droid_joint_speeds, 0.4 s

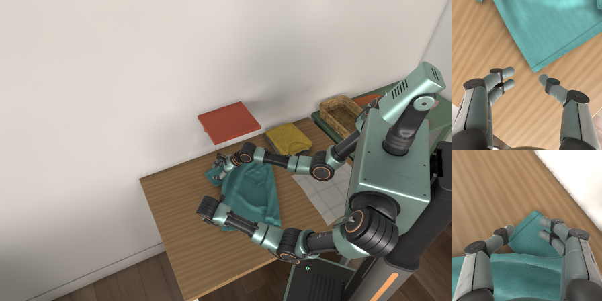R joints 22 -8 70 -4 -51 73, 690 -151 63, 66 9 -75, 28 -95 13, 39, tips 0 -29 146, 12 28 147, -12 28 147. L joints 27 -7 77 15 -99 -6, 570 105 98, 5 -36 -93, -98 18 -12, 40, tips 0 29 146, 12 -28 146, -12 -28 147. Torso joints 771. Base. Camera 239 745 1297, 27 -62 -74, -93 -37 -3

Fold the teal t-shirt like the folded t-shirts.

[0.08, -0.01, -0.15, -0.15, 0.03, 0.23, 0.69, 0.000, 0.000, 0.000, 0.000, 0.000, 0.000, 0.000, 0.000, 0.000, 0.15, -0.08, -0.34, -0.13, -0.04, -0.65, 0.69, 0.000, 0.000, 0.000, 0.000, 0.000, 0.000, 0.000, 0.000, 0.000, 0.000, 0.000, 0.000, 0.000]
